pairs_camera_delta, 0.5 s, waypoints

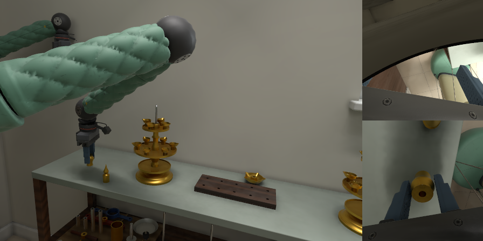R -376 156 1020, -5 97 24, -6 24 -97, 35. L -601 -282 1273, -6 97 24, 66 22 -72, 110. Base. Camera 500, 6 -97 -24

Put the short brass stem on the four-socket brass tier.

R: position x=+121 y=-151 z=-42 rotation rx=-0.1 ry=+0.0 rz=+0.1 grip=-10 | L: position x=+1 y=+0 z=-1 | base forward=+0 left=+0 turn_left=+0.0
